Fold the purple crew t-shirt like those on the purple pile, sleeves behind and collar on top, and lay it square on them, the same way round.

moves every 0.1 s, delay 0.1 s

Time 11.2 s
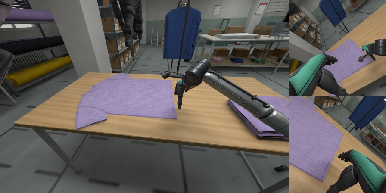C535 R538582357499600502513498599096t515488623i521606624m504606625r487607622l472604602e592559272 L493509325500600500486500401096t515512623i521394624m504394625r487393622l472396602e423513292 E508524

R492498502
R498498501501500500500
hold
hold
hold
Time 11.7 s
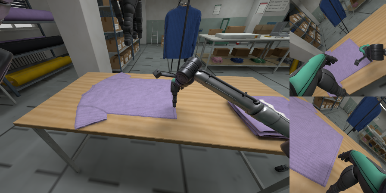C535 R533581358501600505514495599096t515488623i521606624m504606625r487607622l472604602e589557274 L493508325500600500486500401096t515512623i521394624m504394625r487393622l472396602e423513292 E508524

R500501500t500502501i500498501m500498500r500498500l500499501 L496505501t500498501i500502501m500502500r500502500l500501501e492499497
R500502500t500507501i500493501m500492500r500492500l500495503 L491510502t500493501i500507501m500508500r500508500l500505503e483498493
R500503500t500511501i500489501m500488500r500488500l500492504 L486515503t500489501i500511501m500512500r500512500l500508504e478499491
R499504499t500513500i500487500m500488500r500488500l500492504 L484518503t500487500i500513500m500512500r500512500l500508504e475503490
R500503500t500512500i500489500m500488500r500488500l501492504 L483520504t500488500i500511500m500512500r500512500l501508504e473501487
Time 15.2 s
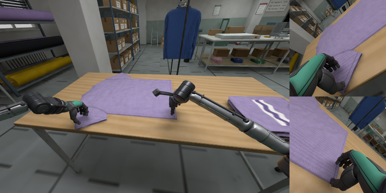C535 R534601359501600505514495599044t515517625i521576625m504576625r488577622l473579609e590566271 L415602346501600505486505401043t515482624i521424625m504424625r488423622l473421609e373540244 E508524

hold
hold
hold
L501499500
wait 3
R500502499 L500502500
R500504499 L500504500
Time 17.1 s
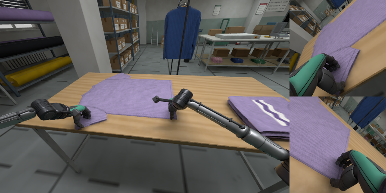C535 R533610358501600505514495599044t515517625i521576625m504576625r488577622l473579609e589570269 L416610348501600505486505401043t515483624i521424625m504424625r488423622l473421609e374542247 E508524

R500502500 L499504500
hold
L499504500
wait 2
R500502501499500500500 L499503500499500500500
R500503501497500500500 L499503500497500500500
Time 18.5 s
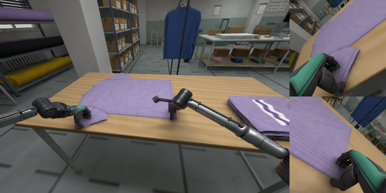C535 R533611358500600503514497599044t515517625i521576625m504576625r488577622l473579609e589569270 L415610348501600502486503401043t515482625i521424625m504424625r488423622l473422609e374543248 E508524

R500502503t501521495i500490498m500495499 L500502503t502478495i500510499m500505499r500505500l500504500
R500502503t503529491i500484496m500492498r500498500l500497500 L500502503t503471491i500515497m500508498r500503500l500503500
R501501502t503530489i499482496m500490498r500497500l500497500 L500501502t502476492i500514497m500509498r500503500l500503500
R501500502t502520493i499486497m500492499r500496500l500496500 L500500502t501486495i500511497m500508498r500505500l500505500
R500500502t501508498m500494500r500494500l500494500 L500499502t500497500i500506499m500506500r500506500l500506500
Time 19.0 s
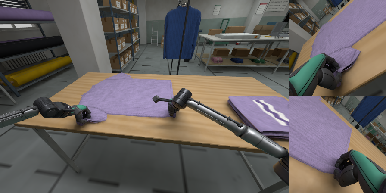C535 R534611359501600503514497599003t517546617i521561622m504567623r488570622l473572609e588569270 L416610349501600502486503401003t517453617i521438623m504433623r488431622l473429609e374543249 E508524

R500500503t500504499i500492498m500495500r500494500l500493500 L500499503t499501502i499505500m500503501r500506500l500506500
Rt500501501i500493499m500497500r500494500l500494500 L500500503t499502502i499504500r500505500l500505500
R501501503t500499501i500494499r500495500l500495500 L501500503t499502502m500501501r500504500l500504500
R501501503t500498502m500498500r500496500 L501500502t499502501m500502500r500504500l500504500
R501501503t500501500i500494498m500498500l500498500 L501501502t500500501i500503499
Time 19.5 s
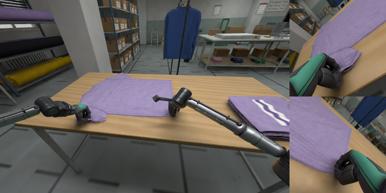C535 R534611360500600503514497599000t517547619i520560624m504562623r488561622l472563609e588569271 L416610350501600503486503401001t516456620i520440624m504438624r488439622l472437609e375543250 E508524

R500501502t500505499i500493498m500497500r500498500l500498500 L500501503t500496499i500505499m500502500l500502500
R500501503t501509497i500492498m500497500 L500500503t501492497i500506498m500503499r500501500
R501501503t502516493i500488496m500495499r500499500 L500500503t502485493i500510497m500505499r500501500l500502500
R501501503t502519491i500485495m500494498r500498500l500498500 L500501503t502481491i500513495m500506498r500502500
Rt502521489i499484494m500493498r500498500 L501501503t503477488i499515494m500506498
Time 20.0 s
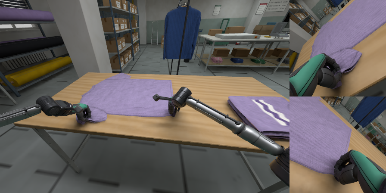C535 R534611362500600503514497599000t517546620i521558624m504559624r488558622l472560609e587569271 L416610351501600503486503401000t516456621i521442624m504442623r488442622l472440609e375544251 E508524

R500502503t502521488i499483493r500497500l500497500 L501500503t503476488i499517494m500506498r500502500l500501500
R500502503t503521488i498482492m501493497r500497500l500497500 Lt503476487i499518493r500502500l500502500
R500502503i499481492m501493497 L500501503m501506498r500502500
Rr500498500 Lt504475486i498520492m501508497r500502500l500503500
Ri499480492l501499500 Lr500502500
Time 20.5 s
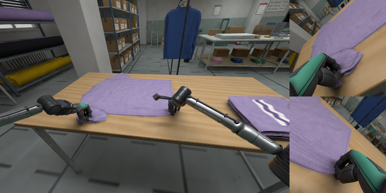C535 R534611363500600503514497599000t516550619i521559625m504556623r488554622l472556609e586568272 L416610353501600503486503401000t516453621i522442625m504444624r488445622l472443609e376544252 E508524

Rt502520488m500493497
Rt502521488r500499500l500499500
Rl500499500 Lr500501500
Ri496480492m501494498r500499500l500499500
Rl500499500
Rt502522487m501493497r500499500l500499500
R500502500t502523487i496479491r500499500l500499500
R500499500l500499500 L499498500
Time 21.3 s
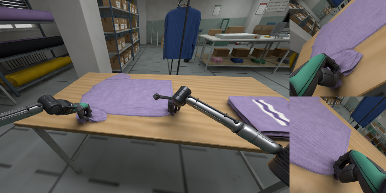C535 R534611363500600503514497599000t518550620i524557626m504553624r488552622l472554609e586568272 L416610353501600503486503401000t515454621i519441625m504444624r488448622l472445609e376544252 E508524

R500495500m500493497r500499500l500499500 L499494500
R500492498t503522487i500477490r500499500l500499500 L500491498
R500490496 L500490496l500501500
R500490493m501493497r500499500l500499500 L499490493t505474486
R499490491r500499500l500499500 L499490491
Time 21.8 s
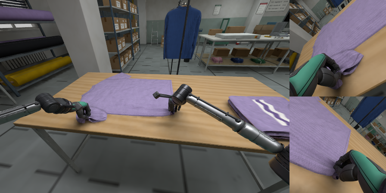C535 R534608362501600502514497599000t516555618i524556626m504549622r488551622l472553609e587567272 L416607352501600502486503401000t515453621i519441625m504444624r488448622l472445609e375543251 E508524

R498492488i495486493r500499500 L499492489i500521491
R498494487t504515490 L499493487t505474485m501509496r500501500
R498496486t504514491i495490495r500501500l500501500 L498495486t505474485i502522491
R498497486t503510494i496494497 L498497485
R498498486i497492496e507498496 L498499486
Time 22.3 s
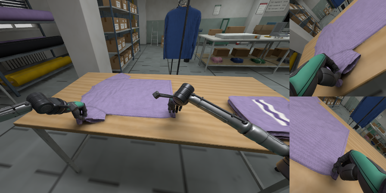C535 R533605357500600503514497599000t515562614i523545621m504549622r488550622l472552609e590568270 L415603346501600503486503401000t515453621i516441625m504444624r488448622l472446609e373541245 E508524

R498499488t504503499i499493497m501497499 L498499488
R499499493t502496504i499499499m501500500 L499499493
R500500497t500489507i499503500m500502501
Rt499481510i501506501m500504502
Rt499480510i501506501m499503501 L500500500
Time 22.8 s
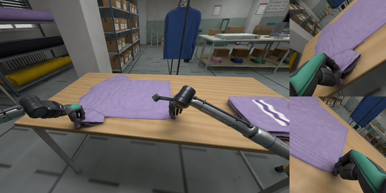C535 R533604352500600503514497599000t514563615i522547622m504551623r488551622l472553609e592567268 L415603342501600503486503401000t516453621i518441625m505444625r488448622l472446609e372539242 E508524

Ri501505501
Rt498480509i501504500
Ri501504500m500503501
Ri502504500
Rt497483506i502502501m500502501
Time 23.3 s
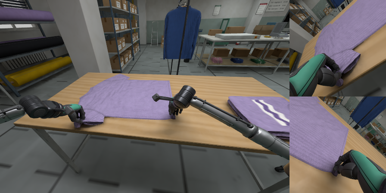C535 R533604352500600502514497599000t514561619i523550621m503551623r488551622l472553609e592567268 L415603342501600503486503401000t516453621i518441625m505444625r488448622l472446609e372539242 E508524

Ri502502502
hold
R499500501t496482506i502501501m499504502r500502500l500502500
R498500502t495469507i502514503m499514503r500509501l498511502
R497500505t494458507i503529503m497530503r499528501l500525501
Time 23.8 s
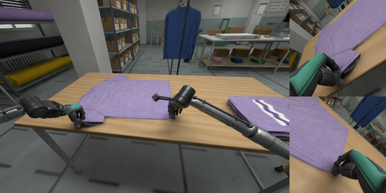C535 R532604352500600502514498599000t515556621i525550622m503550623r488552622l472554610e592567269 L415603342501600503486503401000t516453621i518441625m505444625r488448622l472446609e372539242 E508524

R495501507t495457504i501535501m499533502r500529500l500529500
R494501507t501475500i499524500m501518500l501522499
R495501506t502485498m502511499r501511499l502511498
R497500504t503493498i497503500m502504499r500506499l501505499
Ri497500500
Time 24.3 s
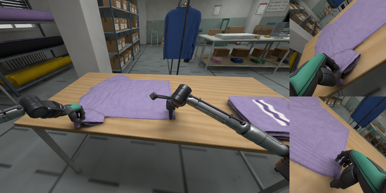C535 R530605356500600502514498599061t511510626i526586625m503584626r488583622l472585610e589567270 L415603342501600502486503401000t516453621i518441625m505444625r488448622l472446609e372539241 E508524

Rt502499499i497500500
hold
Ri499500501
R500500500t501500500i499499501
hold
R500501500t501502500i499497500m500498500r500498500l500498500
R501502501
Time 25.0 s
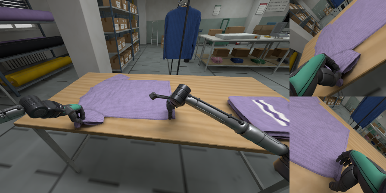C535 R530605356500600502514497599063t514508625i522586625m504586625r487586621l472588610e588567271 L415603342501600502486503401000t516453621i518441625m505444625r488448622l472446609e372539241 E508524

R501504502i499498500
R501506503i499498500
R501507504t501506500i499495500m500498500
R502508505t501501499i500501500m500499500
R502508505t501504499i500498500m500498500
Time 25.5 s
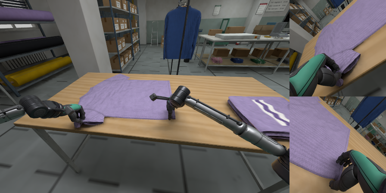C535 R530608357501600502514498599055t515512625i521581625m504583625r488584621l472586610e588568271 L415603342501600503486503401000t516453621i518441625m505444625r488448622l472446609e372539241 E508524

R502508504t500498500i500503500m500501500
R501506504t500498500
R501505503i500502500m500501500
R501503503499500500500t500503500i500498500m500499500r500495500l500496500
R501502502t500508500i500495500m500498500r500493500l500493500
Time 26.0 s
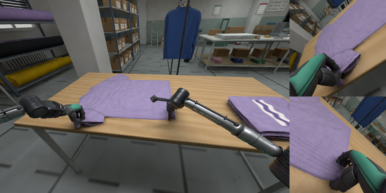C535 R531611360500600502513498599058t515510624i521583625m504583625r488584621l472586610e586569271 L415603342501600503486503401000t516453621i518441625m505444625r488448622l472446609e372539242 E508524

R501501502t501518498i500491499m500496499
R501501502t502527495i500486498m500493499r500496500
R501501502t502528493i500484498m500490499r500496500l500496500
R500501502t501516496m500491500r500494500l500494500
Rt500502500m500493500r500492500l500492500
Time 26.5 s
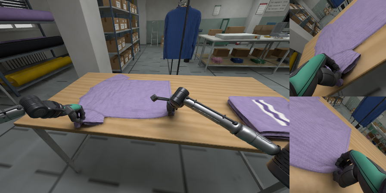C535 R531611361501600502514498599015t517540619i521567624m504574624r488575621l472577610e586569272 L415603342501600502486503401000t516453621i518441625m505444625r488448622l472446609e372539241 E508524

R500500502t499494503i500498500r500491500l500492500
Rt499493503r500494500
R500500502t499491503i500503501m500501501r500499500l501500500
R500500502t499489503i500505502r500503500l500503500
R501500502t499489503i500506502r500504500l500504500
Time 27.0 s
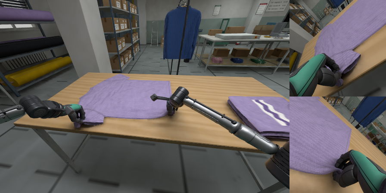C535 R531611362501600502514498599018t516534623i521565624m504568624r488567622l472569610e585569272 L415603342501600503486503401000t516453621i518441625m505444625r488448622l472446609e372539242 E508524

R501501502t499496501i500504501m500502501r500499500l500499500
R501501503t500498500i500501501m500499501r500499500l500499500
Rt500502500i500498501m500496501r500497500l500497500
R501501502t500504499i501500500m500501500r500497500l500496500
R501502502t501515496i500495498m500498499r500496500l500496500
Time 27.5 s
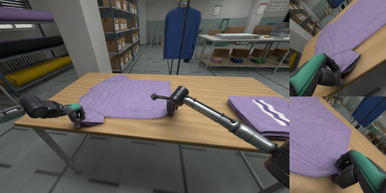C535 R532611363500600502514498599025t515527624i521566626m504567625r488567622l472570610e584568273 L415603342501600503486503401000t516453621i518441625m505444625r488448622l472446609e372539242 E508524

R500502502t502526491i500489496m500495498r500496500l500496500
R500501502t503529489i499486496m500493498
Rt502519492
Rt502511495i500491497r500498500l500498499
Rt501507497i500492498m500498500r500498500l500497500
Rt501503499i500495499m500499500r500498500
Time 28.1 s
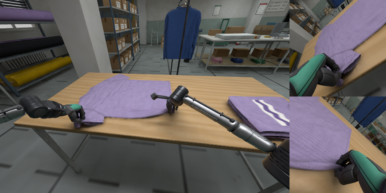C535 R532611364501600502514498599001t516546620i521561624m504563623r488562622l472564609e584568273 L415603342501600503486503401000t516453621i518441625m505444625r488448622l472446609e372539242 E508524

Rt500499501i500497500m500500501r500498500
Rt500497502i500498500r500498500l501498500
Rt499495502i500499500m500501501
Rt499495502
Rt499496502i500501501r500499500
Rt500496502
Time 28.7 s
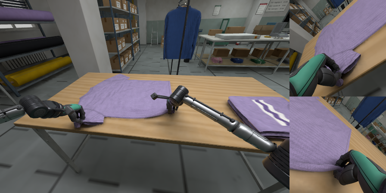C535 R532611364501600502514498599006t516540622i521560624m504562624r488559622l473561610e584568273 L415603342501600503486503401000t516453621i518441625m505444625r488448622l472446609e372539242 E508524

hold
Rr500499500l500499500
Rm500500501r500498500l500498500
hold
Rt500499500r499500500l500500499
R501501501i500499500m500499500r500502500l500502500
R501500501t500501500i500501500m501500500r500499500l499500500
R500500501t500508498i500498500m500499500r500499500l500499500
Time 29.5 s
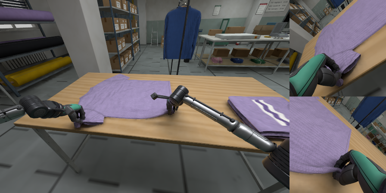C535 R532611364501600502514498599010t515536624i521559625m504562625r487558622l473560609e584568273 L415603342501600503486503401000t516453621i518441625m505444625r488448622l472446609e372539242 E508524

R500500501t501514495i500495498m500498499
Rt501516494i500493498m500497499
R500500501m500497499r500499500l500499500
hold
R500499500i499494498
hold
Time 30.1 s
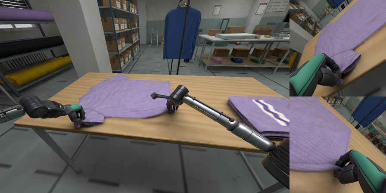C535 R532611364501600501514498599002t515543622i521558625m504560624r487556622l472558609e583568273 L415603342501600503486503401000t516453621i518441625m505444625r488448622l472446609e372539242 E508524

hold
R500499500
hold
R500498500
R500497499
R500494499i500493498
R500492497
R500490496
R499491494m500497499
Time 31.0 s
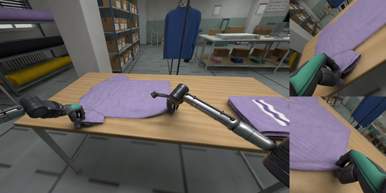C535 R532609364501600501514498599001t515543622i521558625m504560624r487556622l472558609e584567273 L415603342501600502486503401000t516453621i518441625m505444625r488448622l472446609e372539241 E508524

R499492493
R499495495
R500497498
hold
hold
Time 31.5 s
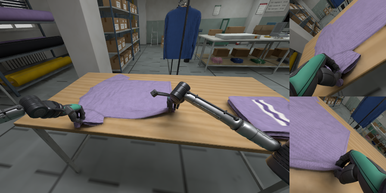C535 R532606362501600502514498599001t515543622i521558625m504560624r487556622l472558609e585567273 L415603342501600503486503401000t516453621i518441625m505444625r488448622l472446609e372539242 E508524

hold
hold
R499500497 L500500497
R499500494 L499500494
R499500490e507499496 L498500491
R499500488 L498500489
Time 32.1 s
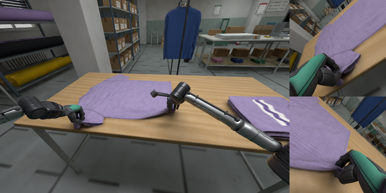C535 R531606360501600501514498599001t515543622i521558625m504560624r487556622l472558609e586567272 L414603340501600503486503401000t516453621i518441625m505444625r488448622l472446609e372539241 E508524

R499500487 L499500488
R498501485 L499501487
R498501484 L498501485
R498501482 L497501484
R497500481 L497500482
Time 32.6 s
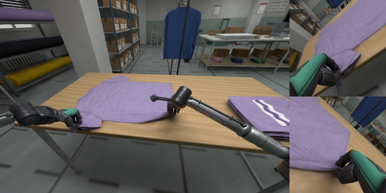C535 R530606353501600502514498599001t515543622i521558625m504559624r487556622l472558609e589568270 L413604334501600503486503401000t516453621i518441625m505444625r488448622l472446609e371537235 E508524

R498501480 L498500482
R497501479 L498501481
R497501479 L497501481
R497501479 L497501480
R497501479e509501493 L497501481
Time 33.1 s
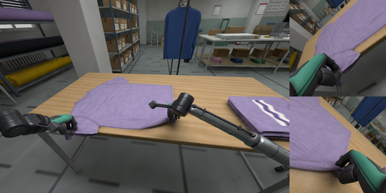C535 R529607343500600502514498599001t515543622i521558625m504559624r487556622l472558609e593570266 L412605325501600503486503401000t516453621i518441625m505444625r488448622l472446609e371533227 E508524

R498501479e509500494 L498501481
R497500479 L498501482
R498501480 L497501482
R497500482 L497501483
R498501483 L498501484
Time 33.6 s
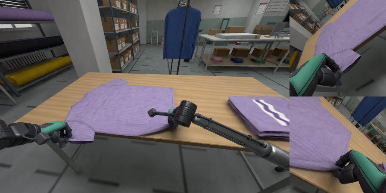C535 R528607332500600502514498599001t515543622i521558625m504559624r487556622l472558609e597571262 L411605315501600503486503401000t516453621i518441625m505444625r488448622l472446609e372528218 E508524

R498500484 L498500486
R498501486 L498500488
R498501488 L499500489
R499501490 L499501491e502500491
R499500492 L499500493
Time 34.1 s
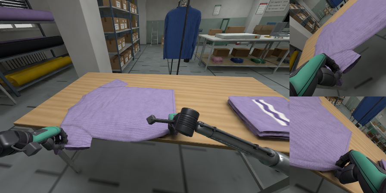C535 R527608325500600502514498599001t515543622i521558625m504559624r487556622l472558609e599572260 L410605309500600503486503401000t516453621i518441625m505444625r488448622l472446609e374525212 E508524

L500500496
L500500498
hold
hold
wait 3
L499500499
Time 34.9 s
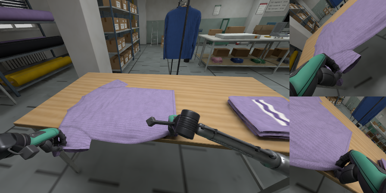C535 R527608324500600501514499599001t515543622i521558625m504559624r487556622l472558609e599573259 L409606307501600503486503401000t516453621i518441625m505444625r488448622l472446609e374525210 E508524

hold
hold
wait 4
R500499499 L500496500
R500497499 L501491501
R501496500 L501488501
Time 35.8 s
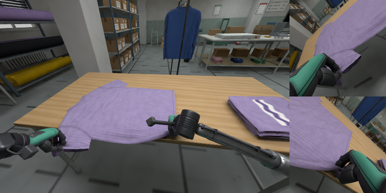C535 R527607323500600501514499599001t515543622i521558625m504559624r487556622l472558609e599573259 L409605307501600503486503401000t516453621i518441625m505444625r488448622l472446609e375525209 E508524

R501496500 L501486502
R500496501 L500484503
R500495501 L500483505
R500495502499500500500 L500482507
R501494502 L501480510
